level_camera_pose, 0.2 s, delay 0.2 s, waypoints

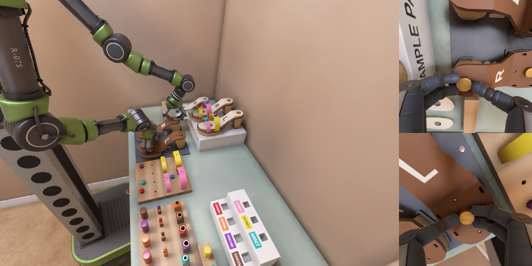R -217 701 705, 0 100 0, -21 0 -98, 18, tips 0 -18 128, 12 17 131, -12 18 131. L -108 646 874, 0 100 0, -97 0 -23, 17, tips 0 17 127, 12 -17 130, -12 -16 130. Base. Camera 1539, 3 64 77, 100 -5 0
R446675426500600500479500402018t500500500i500500500m500500500 L473661469500600500403500477017t500500500i500500500m500500500 B500500500

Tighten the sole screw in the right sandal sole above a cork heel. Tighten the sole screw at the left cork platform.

R445675426500600500549500413026t500496500i500504500m500504500 L473661468500600501442500419023t500503499i500497499m500496499
